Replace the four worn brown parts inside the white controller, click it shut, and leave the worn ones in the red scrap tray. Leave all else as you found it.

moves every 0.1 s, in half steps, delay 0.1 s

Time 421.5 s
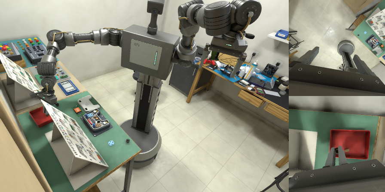C540 R369714441483594470413500549011e375622517 L581579390500600500407500538110e559543448

R502550500
R502542496
R500526498
hold
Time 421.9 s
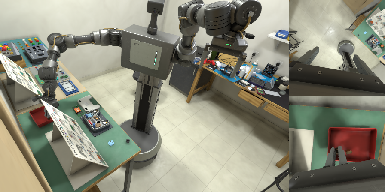C540 R370722440483594471413500549011e376627515 L581579390500600500407500538110e559543448

hold
R500500502500500500504
hold
hold
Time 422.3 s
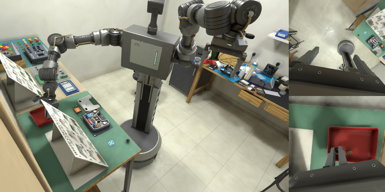C540 R370722440483594470413500549014e376627515 L581579390500600500407500538110e559543448

hold
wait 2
R502482500
R506464503500502500500
R528444518500512498500
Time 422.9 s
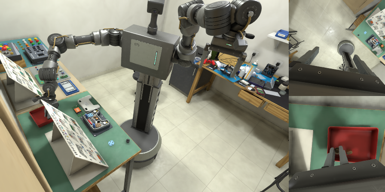C540 R370720440483594470413500549015e376625516 L581579390500600500407500538110e559543448

R556442539502522498500
R582456554502534498500e493472509
R597478562504540498500e501482488
R610494556504544497500e517494460
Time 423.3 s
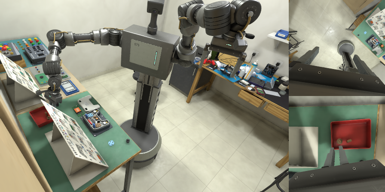C540 R381711448480594474422501562015e375621517 L581579390500600500407500538110e559543448

R616496538504546497500e529488427
R621496517502546498500e552468389
R623492503502546500500e577442364
R626490491502544500500e598440355
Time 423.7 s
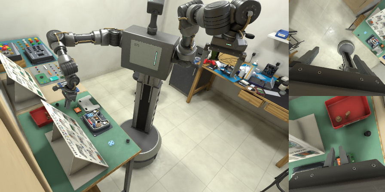C540 R402710454475595482443501582015e383615500 L581579390500600500407500538110e559543448

R626488487502544502500e616446357
R625488483502544502500e633452367
R621492483500544504500e637462384
R613510484500542504500e637482402
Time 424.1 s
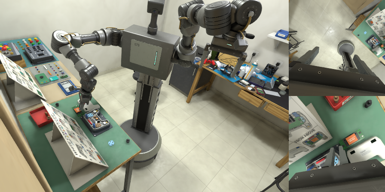C540 R426708451469595490469500595015e406606474 L581579390500600500407500538110e559543448

R598530486500536504500e622504422
R563550494500524502500e583528450
R526556499
R502550500
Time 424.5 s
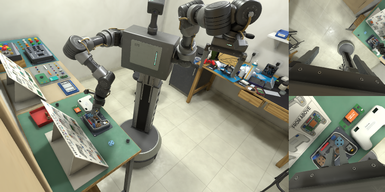C540 R442714449465594497489500599015e424610463 L581579390500600500407500538110e559543448

R498538502
R498520500
R502508500
R502500500
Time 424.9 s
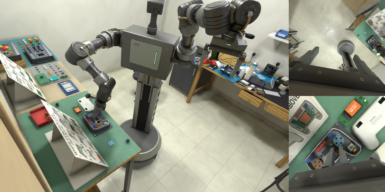C540 R442721449466594497490500599015e424614463 L580579390500600500407500538110e559543448

hold
hold
hold
R500500500500500500494
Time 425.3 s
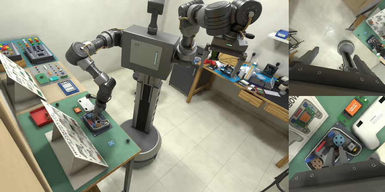C540 R442721449466594496490500599015e424614463 L581579390500600500407500538110e559543448

hold
hold
hold
R500498500
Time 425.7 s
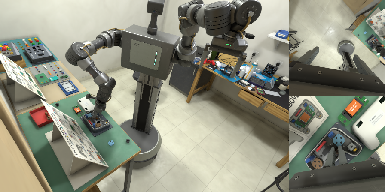C540 R442721449466594497490500599011e424614463 L581579390500600500407500538110e559543448

R498486500
R498470500500500500497
R500446500
R494430501
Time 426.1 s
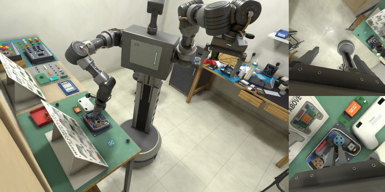C540 R442717449466594497490500599010e423610463 L581579390500600500407500538110e559543448

R465430508
R426444511500498500500e434444546
R395468515e416464558
R383488518e407482567
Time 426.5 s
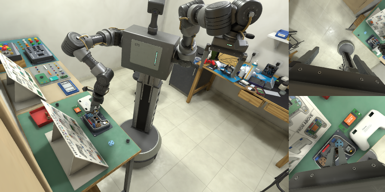C540 R434705450466594496489500599010e413600471 L581579390500600500407500538110e559543448

R379502519e411496570
R379504519e414500574
R381502518500498500500
R383500516e417516587
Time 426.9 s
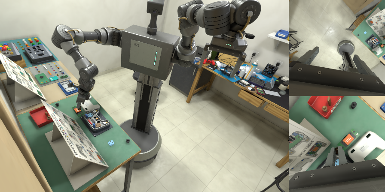C540 R408705454466594496488500599010e396600485 L581579390500600500407500538110e559543448

R381502514e425524586
R380504506500498502500e436532579
R380502493500496502500e449530568
R384502480
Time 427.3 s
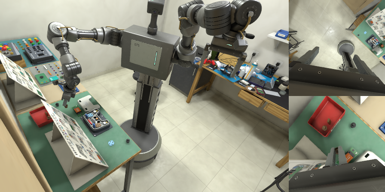C540 R388705456466594496487500599010e384605500 L581579390500600500407500538110e559543448

R388500462500496500500e478530532
R395502449500494500500e493530505
R402514442498494502500e501542490
R414526441498494502500e511544473
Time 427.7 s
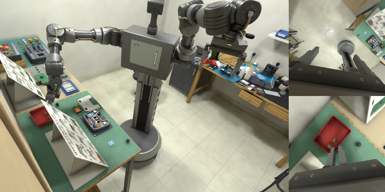C540 R367706449467594495484499599010e381611503 L581579390500600500407500538110e559543448

R443536457
R471536474
R493524489
R500510496
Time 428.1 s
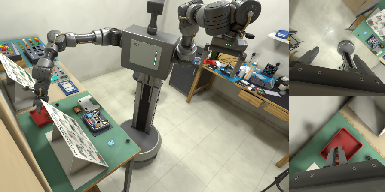C540 R356712442467594494482500598010e383617499 L581579390500600500407500538110e559543448

hold
hold
hold
hold
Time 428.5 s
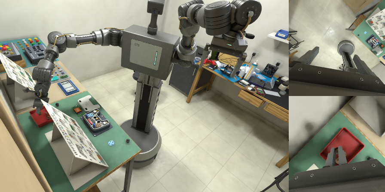C540 R356713442466594494482500598010e383618499 L581579390500600500407500538110e559543448

hold
hold
R502498500
hold
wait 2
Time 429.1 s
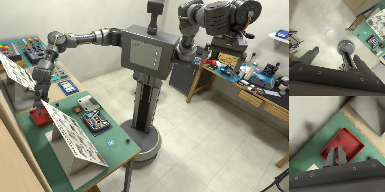C540 R356713442466594494482500598010e383617499 L581579390500600500407500538110e559543448

R500520500
R500540500
R500552502
R500544500500498500500
R500526500
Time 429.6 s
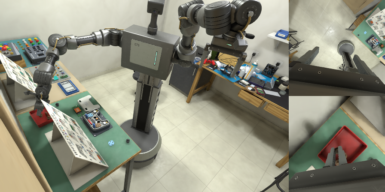C540 R356720442466594494482500598010e384623497 L581579390500600500407500538110e559543448

R502510500
hold
hold
hold
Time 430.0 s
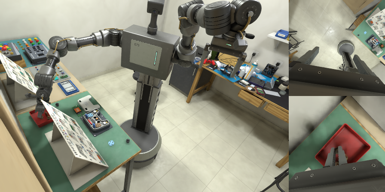C540 R357722442466594494481500598010e385624497 L581579390500600500407500538110e559543448

R500500500500500500510
hold
R500500500
hold
hold
